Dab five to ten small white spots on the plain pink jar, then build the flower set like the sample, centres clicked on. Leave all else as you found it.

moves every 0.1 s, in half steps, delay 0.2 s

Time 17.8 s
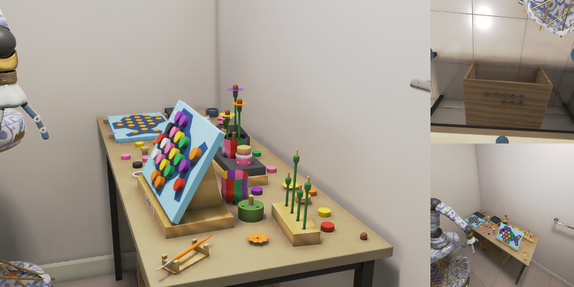C517 R369594572500600499514501599142t500418647i571541647m429541647e328475615

hold
R500494500
R500480500e500482500
R500464500e500464500
R500454500e498456500
R500452500e496458503
R500454500e498458502
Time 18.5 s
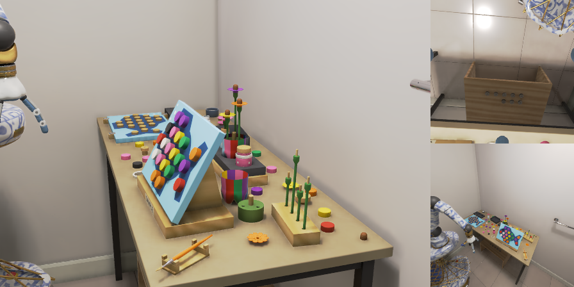C517 R369587572500600499514501599142t500418647i571541647m429541647e328468615

R500462500e502460498
R500476500e507466495
Re507482495
hold
hold
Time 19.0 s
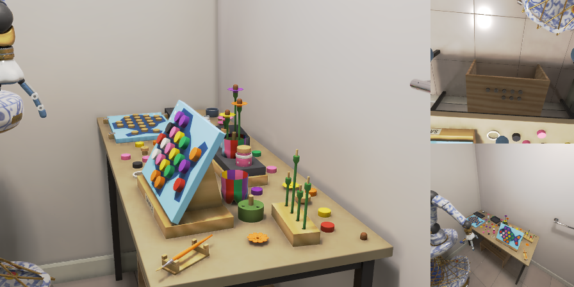C517 R369579572500600499514501599142t500418647i571541647m429541647e328460615

hold
hold
R512474498501498506500
R528448498500496512500
R542428496498496518500
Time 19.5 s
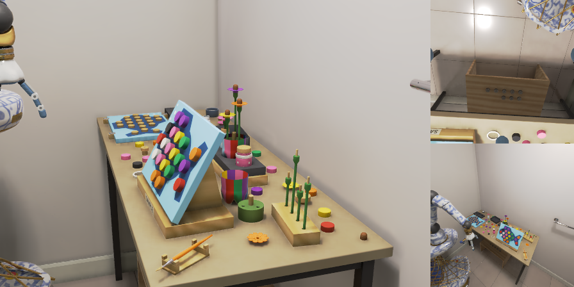C517 R369577572499600499514501599142t500418647i571541647m429541647e328459615

R550412495501494522500
R554404495501494524500
R554404495502494526500
R554404497502494526500
R554410497501494524500
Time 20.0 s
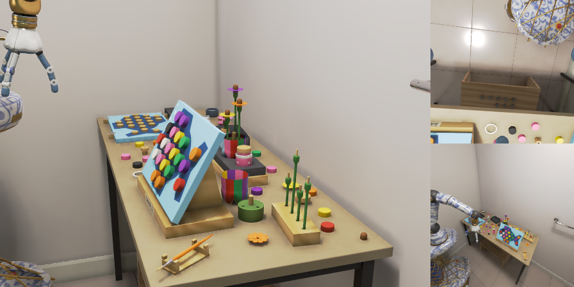C517 R380556571482598499509503600142t500418647i571541647m429541647e332460616

R544426496501494520500
R530448496502496514500
R514474500501498508500
hold
R500498500
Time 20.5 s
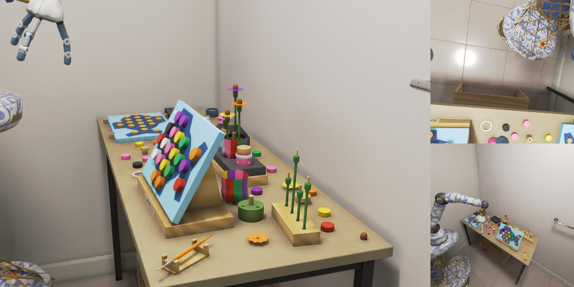C517 R391537570465594499505503600142t500418647i571541647m429541647e344466613

hold
hold
B502497501
B505492504
B509486507
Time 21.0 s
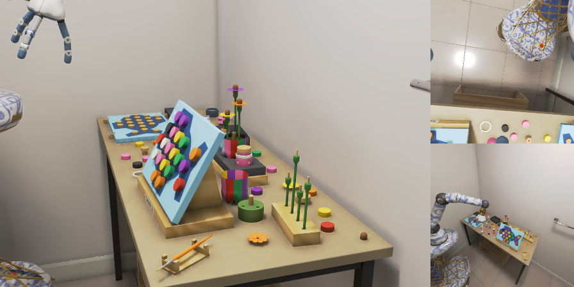C517 R391536570464593498504503600142t500418647i571541647m429541647e345467613

B512480509
B516475512
B519470514
B522465516
B525460519
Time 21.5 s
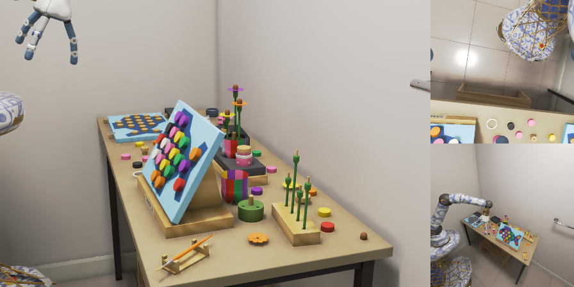C517 R399536561464593497500503600142t500418647i571541647m429541647e352467603

B528456521
B531452523
B533449524
B535446526
B536444527
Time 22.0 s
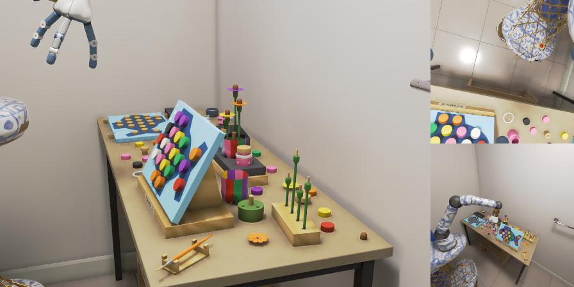C517 R415536546464593494493503600142t500418647i571541647m429541647e363467586

B537442527
B539440528
B540439529
B540439529
B538440528
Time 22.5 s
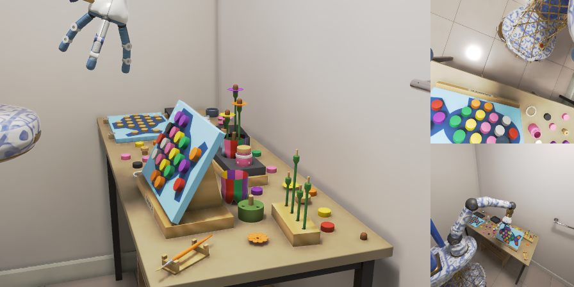C517 R444536524465593490482503598142t500418647i571541647m429541647e389467556

B538441528
B538442528
B536444527
R500500502 B534446526
B533449524
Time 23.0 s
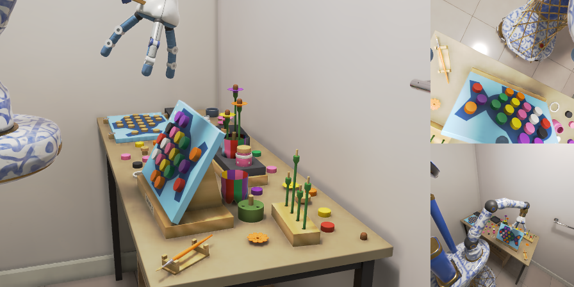C517 R469536508466593487472503596142t500418647i571541647m429541647e409467537

B530453522
B528456521
B526460519
B523465516
B519470514
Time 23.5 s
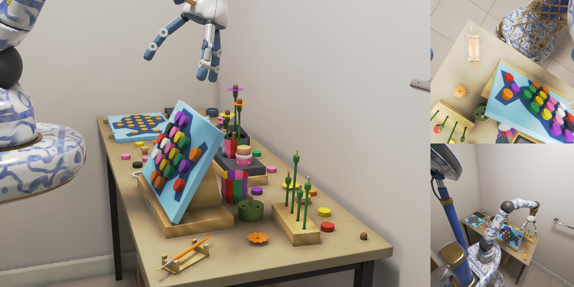C517 R495536495468593484463503593142t500418647i571541647m429541647e435467516

B515475512
B512481509
B509486506
B505492504
hold
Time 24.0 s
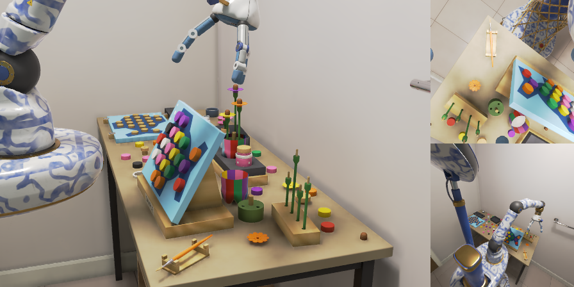C517 R507536490468593483460503591142t500418647i571541647m429541647e446467509

hold
hold
hold
hold
hold
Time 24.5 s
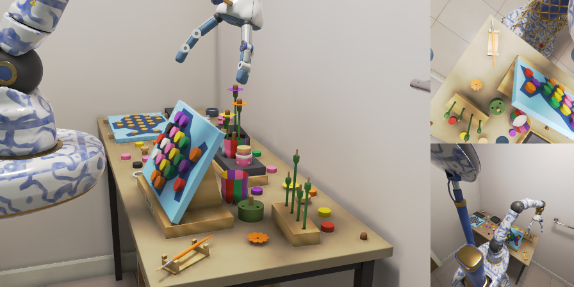C517 R507536490468593482459503591142t500418647i571541647m429541647e447467508

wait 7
R504506501498508498500t500501500i499500500m501500500
R510514503495518497500t500507500i494497500m506497500
R517520504495526497500t500512500i490494500m510494500
R519524505493532495500t500511500i490494500m510494500
R521528505491534495500t500509500i491494500m509495500
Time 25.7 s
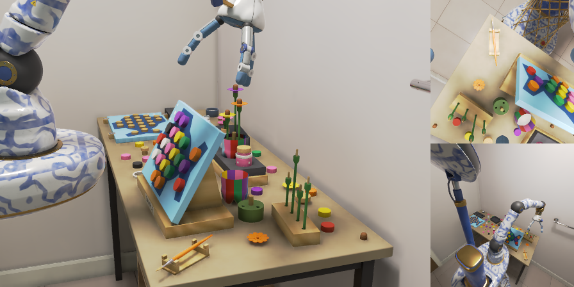C517 R509538490468593483468506594140t500422647i567539647m433539647e449469509

R521528505491536495500t500506500i491495500m509495500
R521528505493536495500t500505500i491495500m509495500
R519526503493534493500t500505500i491495500m509495500
R519526503491534495500t500506500i491495500m509494500
R519526503491534495500t500507500i491494500m509494500
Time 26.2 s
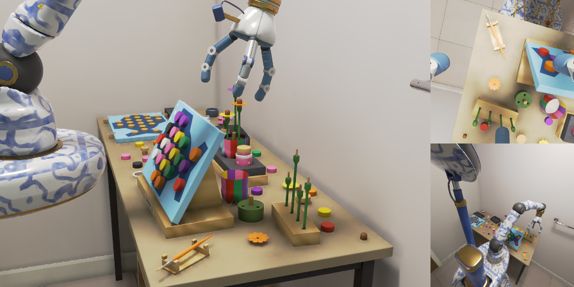C517 R514545492467594487497513599111t500435647i554531647m446531647e455473509

R519528505493536495500t500508500i490494500m510494500
R515526504493536495500t500508499i490494497m510494497
R514526502492534497500t500508499i490494493m510494493
R514528502492534497500t500508500i490494489m511494489
R512528502494534497500t500509499i489494488m511494488
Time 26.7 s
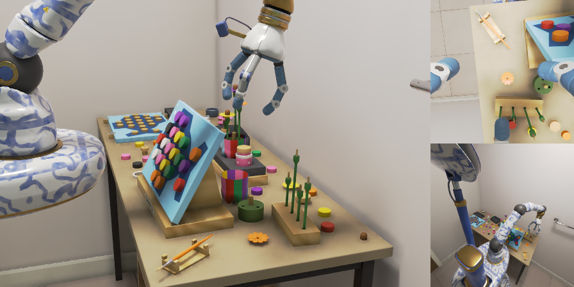C517 R519553493468594491531519593083t500445647i540523647m460523647e460477510

R510526503494536497500t500512494i490495492m510495492
R510526503492534497500t500512491i490495496m509495496
R510526501492534497500t500512488i491495499m508495499
R508528501492534499500t500511491i495497499m505497499
R506526501492536499500t500509495i495497500m505497500
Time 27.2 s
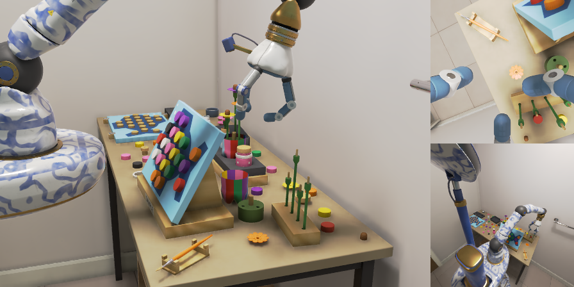C517 R522560494468595494560525576048t500461641i525514633m476514633e465482511

R506528501492536499500t500507498m504498500
R506526499494534499500t500505500
R504526499494534499500t500505500
R504526497492536499500t500506500
R502526498492536499500t500504498i495497497m505497497
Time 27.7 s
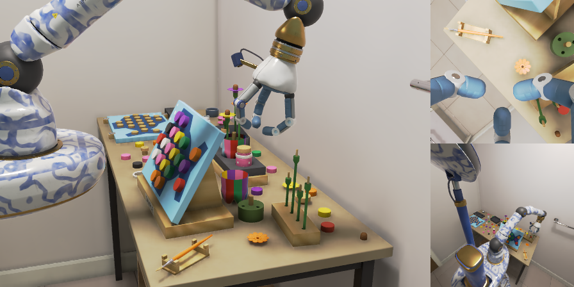C517 R524568494467595498582529550028t500475633i517510633m483510633e468486512

R502528498492534499500t500502500i500499500m500500499
R500528498492534501500t500502499i497498498m503498498
R498526498492536501500t500501501i502501501m498501501
R498526498492536501500
R498526498492534501500
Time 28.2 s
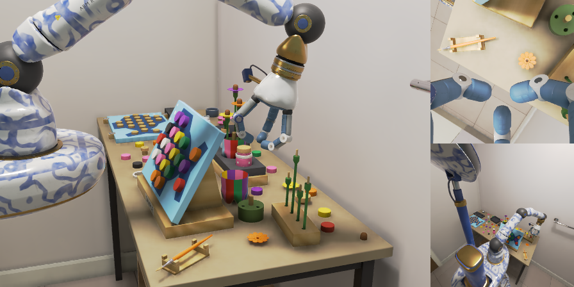C517 R525576494468595503594532514020t500480632i515508632m486508631e471491512

R497526496492534501500e509514509
R495528497492536501500
R494528497492534503500
R493526495492534503500
R491526495492536503500
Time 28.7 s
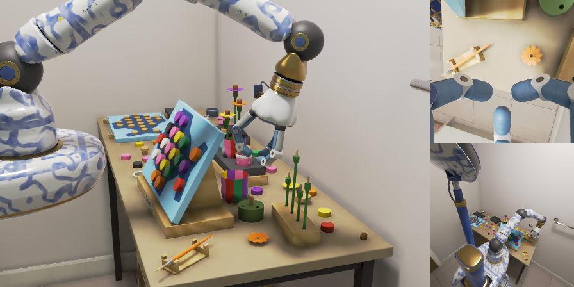C517 R524583493468594506593533483022t500481633i516509632m484509632e473493514

R489526495492536503500
R489526493490534503500
R489526495490534503500
R487528496492534503500
R487526494492534503500
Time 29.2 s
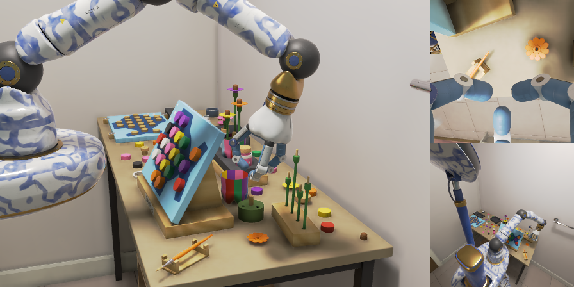C517 R521591492467594510579533448022t500481633i516509632m484509632e475497514

R485526492493536505500
R485526494493536505500
R485528492491534505500
R483528492491534505500
R481528493493534505500
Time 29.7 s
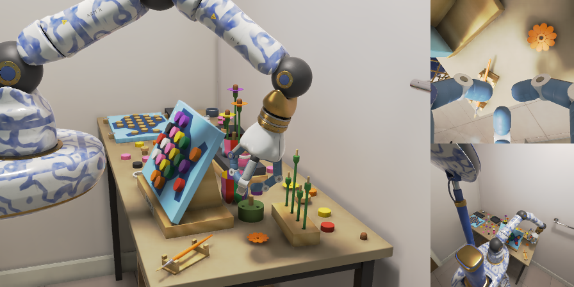C517 R518599490468594514556531423022t500481633i516509632m484509632e476499515

R481526493493534505500
R479526491491534507500
R479526491491534507500
R479526491493534507500
R479526491493534507500e507516505
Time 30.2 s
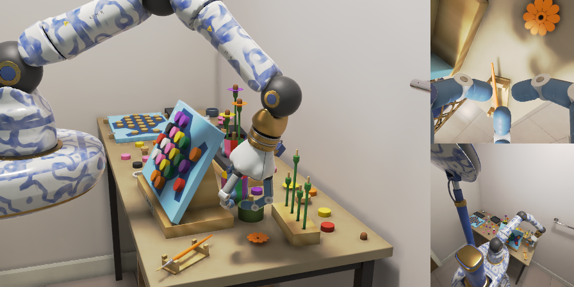C517 R512607488467593517526526407022t500481633i516509632m484509632e478502515

R479526491491534507500
R479526493491532507500
R483520492495526505500
R487514494497520505500
R494508497
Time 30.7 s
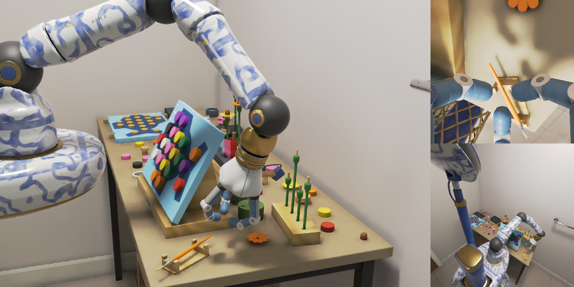C517 R506614486467592521494520402022t500481633i516509632m484509632e479506515

R498502500498502500500
hold
R500498500500500500500
R497500496
R478506485
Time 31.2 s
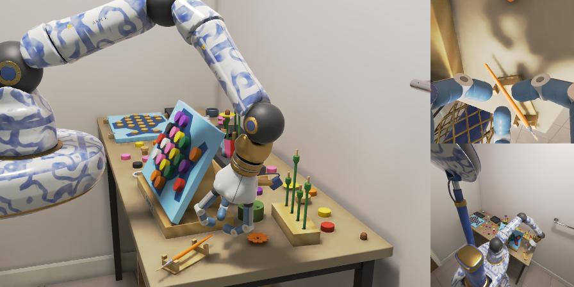C517 R505615485468592522487518403022t500481633i516509632m484509632e479506515

R456510474
R443516465
R439522464
R450526473
R466526487
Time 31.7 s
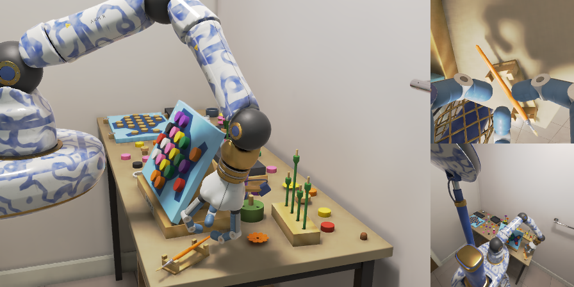C517 R497617480468592522487519403022t500481633i516509632m484509632e479505513

R478528499
R487530506
R495518505
R498506502
hold
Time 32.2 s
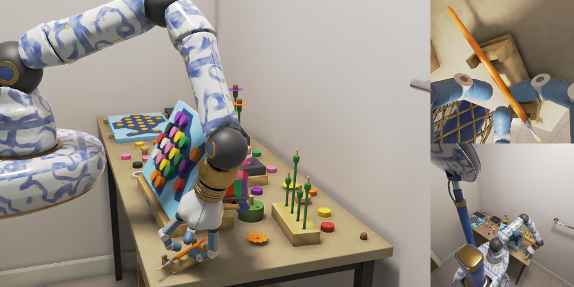C517 R488625477467592522487519403022t500481633i516509632m484509632e480507510

hold
Rt500503500i498499500m502499500
Rt500505500i496498500m504498500
Rt500505500
Rt500505500i496498500m504498500
Rt500504500i496498500m504498500
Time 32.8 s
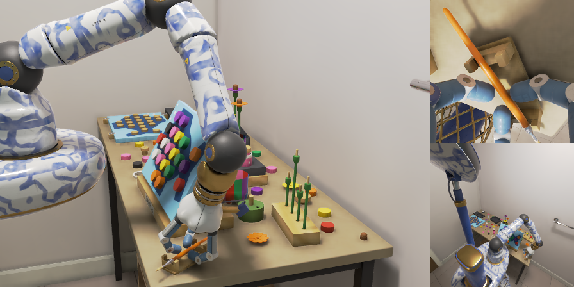C517 R488626477467592522487519403016t500484633i514508633m486508632e480507510

Rt500504500i498499500m504498500
Rt500505500i501500500m504497500
Rt500505500m505497500
Rt500506499i500500499
Rt500506499m505498499
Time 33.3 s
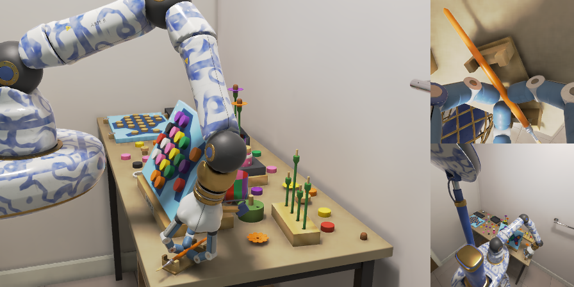C517 R488626477467592522487519403009t500489633i513508633m490505633e480507510

Rt500502498i498498498m502499498
Rt500503497i494496497m505498496
Rt500505495i491494494m508496493
Ri492495495m507496495
Rt500504497i494496496m505498496
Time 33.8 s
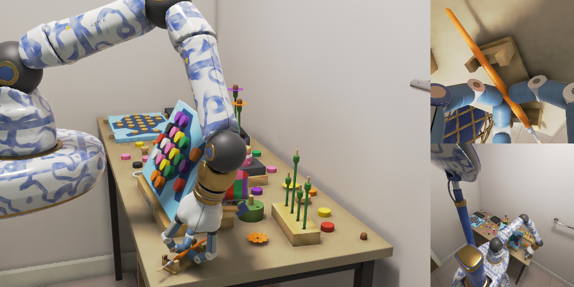C517 R488626477467592522487519403005t500492633i513508633m493504632e480507510

hold
hold
R500478498
R500454498
R500430500504494497500e477452511
R500410500509486495500e471442506
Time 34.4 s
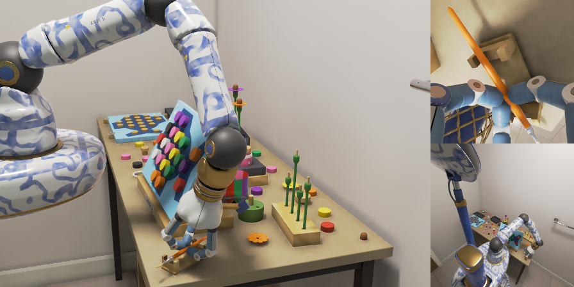C517 R488623477468592522487518403004t500492632i512508632m493503632e480506510

R500402500517480494500i493496496m506497496
R500400500521474491500t500505496i493495495m507497495
R500402498523470491500t500506496i492495495
R500406498523470489500
R500408498523472489500
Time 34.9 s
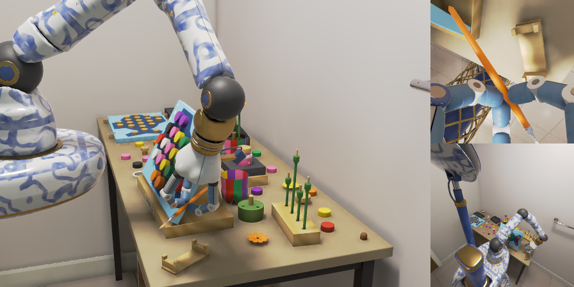C517 R488598477470591528506531405004t500493632i512508632m493503632e471490510

R500408500525470489500
R500408498524470487500
R500414498520474487500
R500430500517478490500
R500450500513484492500
